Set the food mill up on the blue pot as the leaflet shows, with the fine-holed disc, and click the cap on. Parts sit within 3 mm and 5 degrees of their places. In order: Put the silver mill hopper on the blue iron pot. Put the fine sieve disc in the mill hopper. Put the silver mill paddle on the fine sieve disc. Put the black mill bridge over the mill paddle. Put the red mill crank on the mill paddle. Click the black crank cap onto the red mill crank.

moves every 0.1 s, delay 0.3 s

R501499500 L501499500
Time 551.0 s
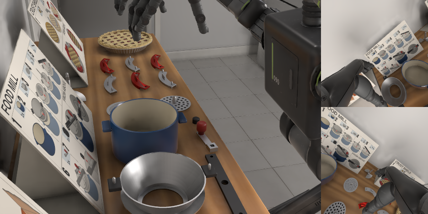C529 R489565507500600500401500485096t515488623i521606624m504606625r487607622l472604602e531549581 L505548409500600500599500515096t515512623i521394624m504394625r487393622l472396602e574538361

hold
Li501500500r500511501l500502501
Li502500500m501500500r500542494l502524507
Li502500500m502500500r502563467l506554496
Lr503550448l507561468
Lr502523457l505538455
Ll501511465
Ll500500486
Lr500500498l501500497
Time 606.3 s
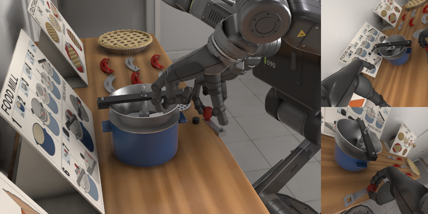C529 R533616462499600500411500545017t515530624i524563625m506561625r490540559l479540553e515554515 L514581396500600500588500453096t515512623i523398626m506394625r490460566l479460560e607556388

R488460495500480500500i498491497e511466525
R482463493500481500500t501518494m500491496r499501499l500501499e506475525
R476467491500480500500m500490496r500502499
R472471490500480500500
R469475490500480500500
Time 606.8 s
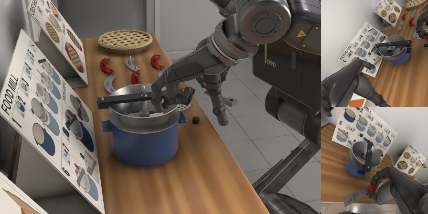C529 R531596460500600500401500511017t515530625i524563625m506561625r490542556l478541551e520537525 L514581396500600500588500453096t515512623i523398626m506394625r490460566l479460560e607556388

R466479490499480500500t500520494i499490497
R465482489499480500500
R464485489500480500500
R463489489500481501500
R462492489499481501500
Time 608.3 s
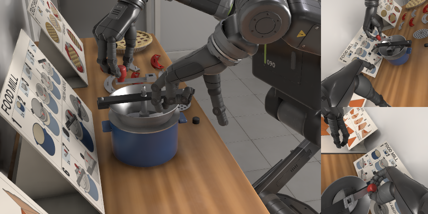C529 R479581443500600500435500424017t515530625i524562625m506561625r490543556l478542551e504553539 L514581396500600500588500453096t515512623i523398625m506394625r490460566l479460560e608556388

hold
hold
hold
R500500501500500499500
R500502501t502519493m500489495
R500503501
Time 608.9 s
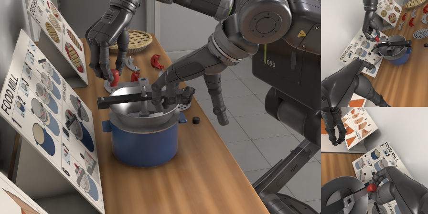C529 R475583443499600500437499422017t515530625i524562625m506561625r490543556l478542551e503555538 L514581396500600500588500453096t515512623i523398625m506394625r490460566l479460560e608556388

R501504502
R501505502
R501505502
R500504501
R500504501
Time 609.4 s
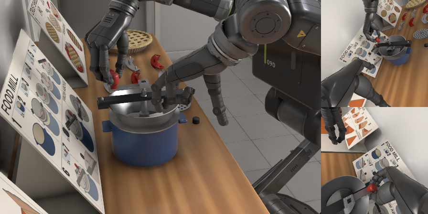C529 R475585442500600500438500422017t515530624i524562625m506561625r490543556l478542551e502556538 L514581396500600500588500453096t515512623i523398625m506394625r490460566l479460560e608556388

R501505501
R501505502
R501505502
R501504502
R501503501
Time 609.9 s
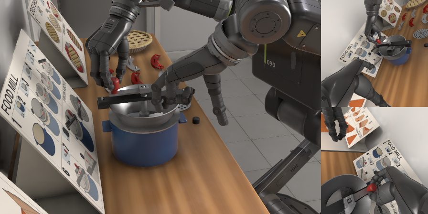C529 R474589442500600500437500422017t515530624i524562625m506561625r490543556l478542551e502557538 L514581396500600500588500453096t515512623i523398625m506394625r490460566l479460560e608556388

R500502501
hold
R501500502500500499500
hold
hold
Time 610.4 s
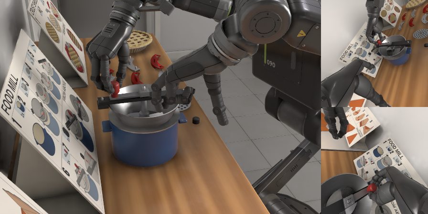C529 R474591442500600500437500422017t515530624i524562625m506561625r490543556l478542551e501558539 L514581396500600500588500453096t515512623i523398625m506394625r490460566l479460560e608556388

hold
Rt501510498i499495499m500494498 L502496512t500491501i500504500m500506500
R500499501t500501500i500499500m500499500 L503494524500501500500t500485501i500510500m500511500
Rt500499500i500501500m500501500 L505494539500503501500t500486501m500512500
Rt500499500i500502500m500502500 L507497548500504500500i501505498m500512500e504494502
Rt500499500i500503500m500503500 L508500554500505500500i501506499m500512500e502492503
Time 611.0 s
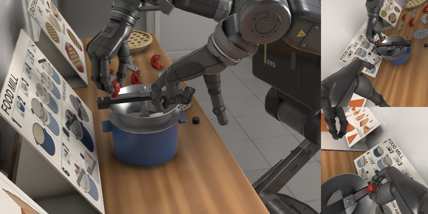C529 R475591442501600500437500422017t515529624i524562625m506561625r490543556l478542551e501558539 L514581397500600500588500453096t515511623i523399626m506395625r490460566l479460560e608556388

R501497502t500498500i500503500m500503500 L508502556500505500500t500498498i500511500m500512500e499493503
R501487502t500494500i500507500m500509500r500498504l500498503 L508505557501506500500t500493499i500513500m500512500e496495503
R501478504t500495500m500507500r500499503 L508508556501506500500t500488500i500512500m500510500e494494504
R502473513t500497500r500498507l501498506 L508512555500506500500t500488500i500505500m500505500e491494505
R503475525500501501500r500500504l501500504 L508514554500506500500t500499500i500501500m500501500e489494506
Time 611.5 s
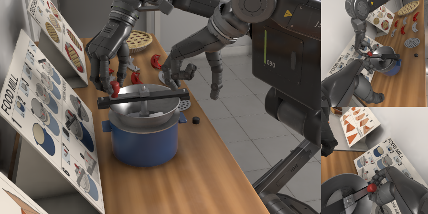C529 R474590442501600500437501422023t515527624i524565626m506564625r490543556l478542551e501558538 L518581421500600499585500447066t515496624i524414625m506416625r490460566l479460560e610552389

R503484541499502500500r500500504l501500502e495490538 L508518554500506500500t500496500i500503500m500503500r500500499l500500499e486496506
R504492552500502500500r500500502l500500502e493495550 L507521552501505500500t500499500i500502500m500501500r499500500l500501500e484495508
R505500558500502500500r500500502e494500556 L506525549501505500500t500496500m500501500r499500500
R506505558500502500500e496505555 L507531546500506500500t500496500i500502500m500502500r500500499
R506510557501502500500r500499501l500500501 L507536542500506500500t500498500i499500500m500499500r501500500
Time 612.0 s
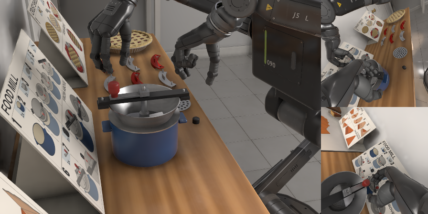C529 R476580451500600499437500423034t515522624i524571626m506571625r490542563l479540557e501553547 L522588448500600499578500438046t515485624i524424625m506425625r490460566l479460559e605549392

R506512556501502499500r500499501 L506541536501506500500i500499500m500499500
R506515555501502499500l501500501 L504545529501506501500i500499500m500499500
R505517553501502500500r500499501 L503547522500505501500e477508507
R505518544 L503542514500504500500e481508506
R504517535500501500500 L503536508500503500500e485510503
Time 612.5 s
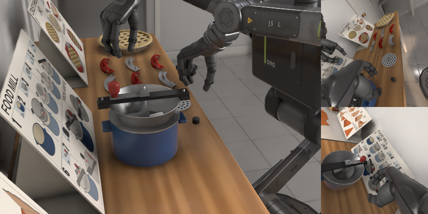C529 R478583480500600499434499425034t515522624i524571626m506571625r490541565l478540559e500556575 L525605471500600500572500431040t515481624i523426625m506426625r490460566l479461560e594548396

R503515522500501499500 L502526503e490509501
R502511512 L501517500
R502506504 L501508499
hold
hold
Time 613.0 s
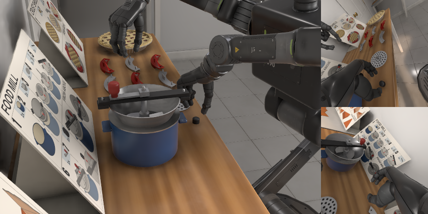C529 R480592501500600499432499427034t515522624i524571626m506571625r490540566l479540559e504563596 L526625478500600500567500426040t515481624i523426625m506426625r491460566l479461560e585553399

hold
hold
hold
R502498499 L501499498
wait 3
L502506500500501500500t500498500i500502500m500502500
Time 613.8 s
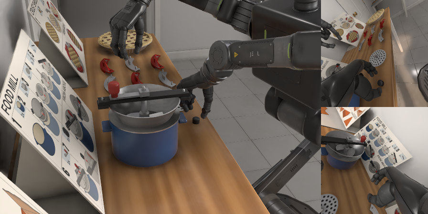C529 R480594502500600499432500427034t515522624i524571626m506571625r490540566l479540559e504564597 L526627477500600500567500426040t515481624i523426625m506426625r491460566l479461560e584553399

L503512500t500495500i500505500m500505500
R501499499 L503514499i500505500m500505500
L502510499t500496500i500505500m500505500
L502505500501500500500t500496500i500505500m500505500
Lt500496500i500505500m500505500
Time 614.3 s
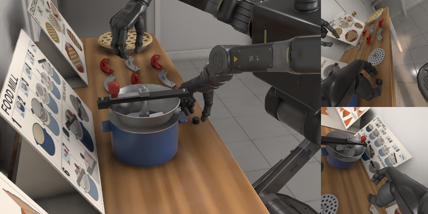C529 R480594502500600499432500427034t515522624i524571626m506571625r490540566l479540559e504564597 L526630477500600500567500425034t515478624i523429625m506429625r491460566l479461560e584555398

L501500500t500496500i500505500m500505500
Lt500496500i500505500m500505500
Lt500496500i500505500m500505500
Lt500496500i500505500m500505500
Lt499496500i500506500m500505500
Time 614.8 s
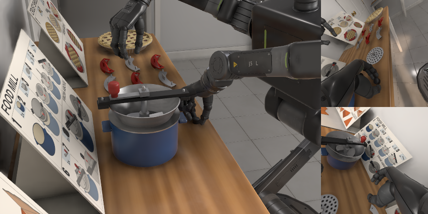C529 R480594502500600499432500427034t515522624i524571626m506571625r490540566l479540559e504564597 L526633477500600501567500425021t515472624i524436625m506436625r491460566l479461560e583557398

Lt500495499i500503499m500502499
Lt501484495i499507497m500506496r499499498l500499498
Lt503474490i498510495m499511494r500500497l501500497
Lt503472489i497513495m499512494r500500497l501500497
L501497500t503473489i497514495m499513494r500500497l501499497
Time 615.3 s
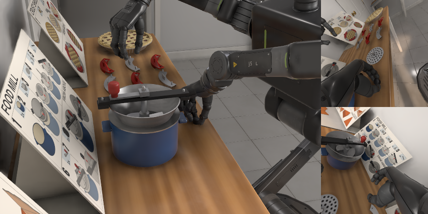C529 R480594502500600499432500427034t515522624i524571626m506571625r490540566l479540559e504564597 L526633477500600501567500425014t515470625i524441626m506441626r491460566l479461559e583557398

L501489500r500500497l501500497
L501478500r500500497l500500498e506489502
L501465499500499500500r500500497l500500498
L500455498500497500500
L496450495500494500500t502474489r500499497l500499498
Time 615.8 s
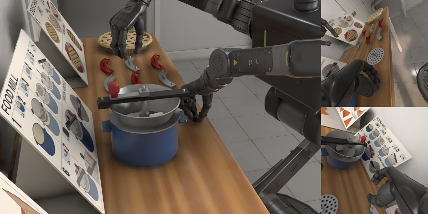C529 R480594502500600499432500427034t515522624i524571626m506571625r490540566l479540559e504564597 L526630477500600501567500425010t516467624i524441625m506441625r490460561l479461555e584556398

L492449492500490500500e515478504
L487452487500488500500
L481456482500487500500i497515494r499499499l500499499
L476462476500487500500
L471467473500487500500e501492505
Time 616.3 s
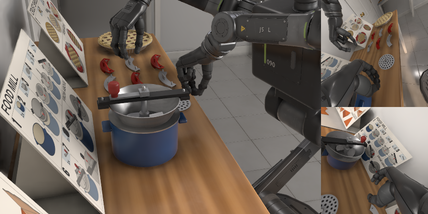C529 R480594502500600499432500427034t515522624i524571626m506571625r490540566l479540559e504564597 L524607475500600501574501433010t516467624i524441625m506441625r491459557l479460552e591547398

L468473469500487500500r500498499e497493507
L466479468499487500500e493496507
L466485468499488500500e489499507
L467490469500488500500e487501507
L470495471500490501500e486503506
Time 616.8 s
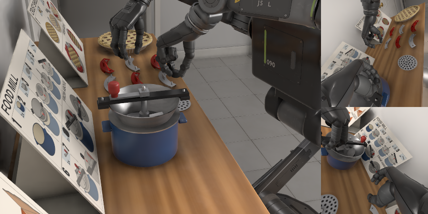C529 R480594502500600499432500427034t515522624i524571626m506571625r490540566l479540559e504564597 L509590461500600501588500452010t516467624i524441625m506441625r490458556l478459551e593542401

L476498476499492501500e489504504
L484501484e491504503
L491503490500498500500
hold
L500500499
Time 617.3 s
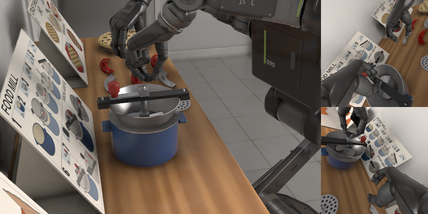C529 R480594502500600499432500427034t515522624i524571626m506571625r490540566l479540559e504564597 L493587447500600500595500468010t516467624i524441625m506441625r490457556l478459551e587543404

hold
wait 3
L501500500
hold
L502502500500499500500
L502504500
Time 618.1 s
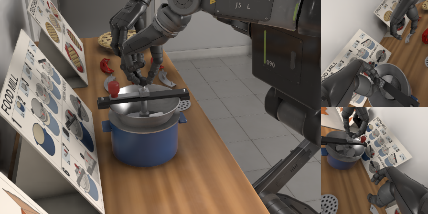C529 R480594502500600499432500427034t515522624i524571626m506571625r490540566l479540559e504564597 L491588446500600501595500469010t516467624i524441625m506441625r490457556l478459551e585544404

L502505500
L501505500
L501504500
L501504499
L501503499
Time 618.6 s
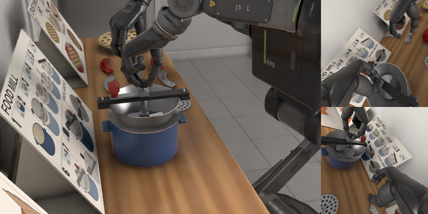C529 R480594502500600499432500427034t515522624i524571626m506571625r490540566l479540559e504564597 L492590446500600501595500469010t516467624i524441625m506441625r490457556l478459551e585544404

L501503500
L502504500
L502505500
L501505500
L501505500
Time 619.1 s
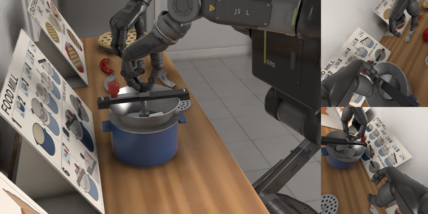C529 R480594502500600499432500427034t515522624i524571626m506571625r490540566l479540559e504564597 L491592446500600501595500469010t516466624i524442625m506441625r490457556l478459551e585545403

hold
L502505499
hold
hold
Lt501487496i498508497m500507497
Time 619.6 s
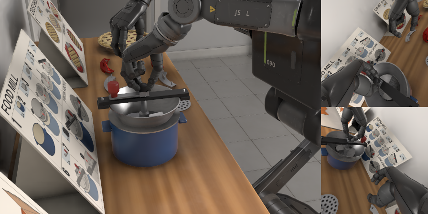C529 R480594502500600499432500427034t515522624i524571626m506571625r490540566l479540559e504564596 L491592446499600501595501469009t516466624i524442625m506441625r490457556l478459551e585545403

L501504499t500499500i500500501m500501500
Lt500501500i500499500m500499500
Lt500501500i500498500m500498500
Lt500501499i500498499m500497500
Lt500501499i500497500m500495501
Lt500508500i500489500m500488502r500502504l500500502
L502500500t500515500i500482500m500480502r500501503l500501503
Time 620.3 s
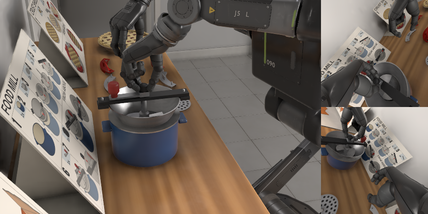C529 R480594502500600499432500427034t515522624i524571626m506571625r490540566l479540559e504565596 L491593446500600501595500469013t515469624i524441625m506442624r490457556l478459551e585546403

L502492500t500513501i499486500m501476502r500502507l500502506
L502480501t500507500m501490500e502492504
L508471503i500499500m501500500r500500504l500500503e507488504
L515469507r500500502l501500502e510487503
L525470512m500503500r500500502e517485501
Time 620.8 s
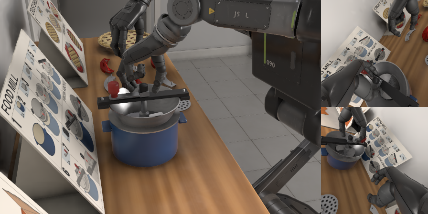C529 R480594502500600499432500427034t515522624i524571626m506571625r490540566l479540559e504565596 L491593446500600501595500469043t515482624i524424625m506422625r490459560l478460555e585545403

L532473516e521484500
L533481516l500500501e521488498
L528488513r500501501e517492498
L520495509e512495498
L513499506e507497499
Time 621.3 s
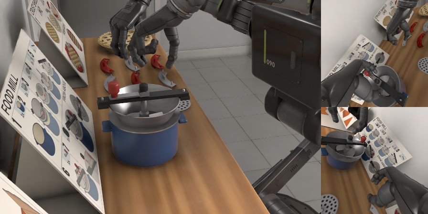C529 R480594502500600499432500427034t515522624i524571626m506571625r490540566l479540559e504564597 L500578450500600500595500469046t515484624i524423625m507423625r490459565l479461559e592538404

L507501503
hold
hold
hold
hold
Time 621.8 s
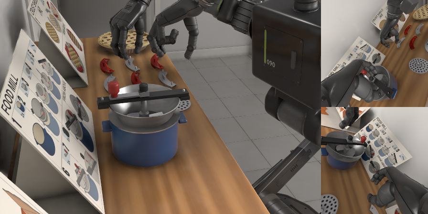C529 R480594502500600499432500427034t515522624i524571626m506571625r490540566l479540559e504564597 L509576455500600500595500469046t515484624i524423625m507423625r490460566l479461559e598535404

hold
hold
hold
hold
hold
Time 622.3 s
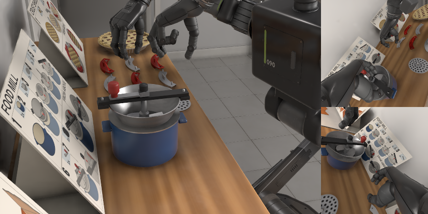C529 R480594502500600499432500427034t515522624i524571626m506571625r490540566l479540559e504564597 L509576455500600501595500469046t515484624i524423625m507423625r490460566l479461559e598535404

hold
hold
hold
hold
hold
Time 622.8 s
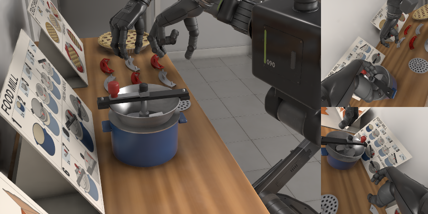C529 R480594502500600499432500427034t515522624i524571626m506571625r490540566l479540559e504564597 L509576455500600501595500469046t515484624i524423625m507423625r490460566l479461559e598535404

done
